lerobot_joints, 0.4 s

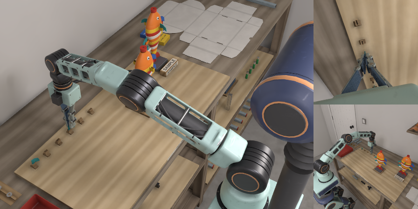R joints -7 64 -22 46 23 73 79, 707 -11 59, 0 3 -100, -100 -1 0, 2. Torso joints 354. Base. Camera -89 658 1121, 38 -61 -70, -85 -53 0
{"j1.pos": -6.8, "j2.pos": 63.5, "j3.pos": -22.2, "j4.pos": 46.4, "j5.pos": 22.7, "j6.pos": 73.2, "j7.pos": 78.8, "grip.pos": 1, "t1.pos": 353.8, "forward.pos": 0.0, "left.pos": 0.0, "turn_left.pos": 0.0}

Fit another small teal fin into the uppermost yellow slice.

{"j1.pos": -6.7, "j2.pos": 62.6, "j3.pos": -22.4, "j4.pos": 45.6, "j5.pos": 22.4, "j6.pos": 74.9, "j7.pos": 79.0, "grip.pos": 0, "t1.pos": 353.8, "forward.pos": -0.1, "left.pos": -0.2, "turn_left.pos": 0.0}
